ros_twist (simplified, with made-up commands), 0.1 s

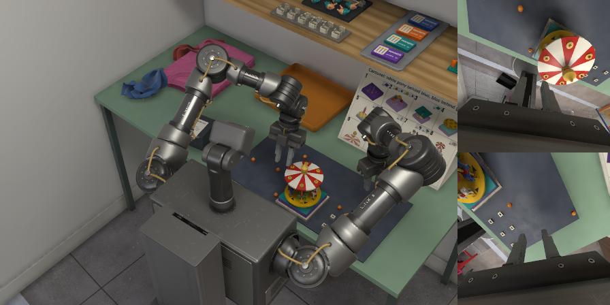R 555 -196 158, 0 0 -100, 90 -43 0, 31. L 448 75 199, -26 -3 -96, 11 -99 0, 30. Base. Camera -653 -635 1566, 53 46 -71, 61 -79 -5

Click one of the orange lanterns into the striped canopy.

right_twist: {linear: {x: 0.000, y: 0.000, z: 0.000}, angular: {x: 0.00, y: 0.00, z: 0.00}}
right_gripper: {position: 0.031}
left_twist: {linear: {x: -0.012, y: 0.015, z: -0.016}, angular: {x: -0.12, y: 0.15, z: 2.03}}
left_gripper: {position: 0.030}
cmd_vel: {linear: {x: 0.000, y: 0.000}, angular: {z: 0.00}}
